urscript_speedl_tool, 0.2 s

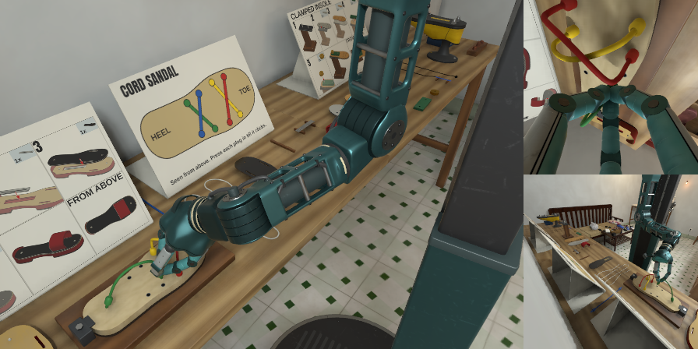R -185 578 469, -53 85 -2, 45 26 -85, 0, tips 0 -8 154, 5 3 153, -7 4 154. Base. Camera 669, -1 62 79, 100 1 0

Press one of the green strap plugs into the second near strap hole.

speedl(in_tool([0.015, 0.008, 0.014, 0.00, 0.00, 0.00]), a=5)
rq_move(255)
set_thumb([0.000, 0.000, 0.000])
set_index([0.000, 0.000, 0.000])
set_middle([0.000, 0.000, 0.000])
set_base([0.000, 0.000, 0.00])
